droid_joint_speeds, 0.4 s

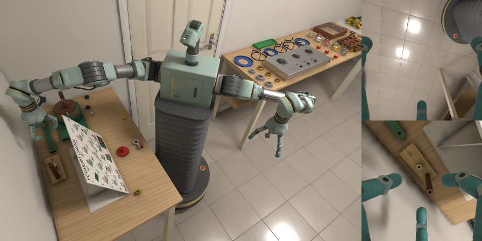R joints 119 15 117 66 22 89 16, 474 -581 267, -1 0 -100, 34 94 0, 64, tips 0 -40 142, 35 20 142, -35 20 142. L joints 134 97 -101 133 -138 156 -116, 241 442 286, 1 0 -100, 0 -100 0, 142, tips 0 82 147, 71 -41 147, -71 -41 147. Torso joints 430. Base. Camera 994 133 1113, -67 -11 -73, -23 97 7

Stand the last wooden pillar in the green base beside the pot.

[-0.37, -0.03, 0.12, -0.52, 0.12, 0.11, 0.19, 0.55, 0.000, 0.000, 0.000, 0.000, 0.000, 0.000, 0.000, 0.000, 0.000, 0.00, 0.00, 0.00, 0.00, 0.00, 0.00, 0.00, 0.00, 0.000, 0.000, 0.000, 0.000, 0.000, 0.000, 0.000, 0.000, 0.000, 0.000, 0.000, 0.000, 0.000]
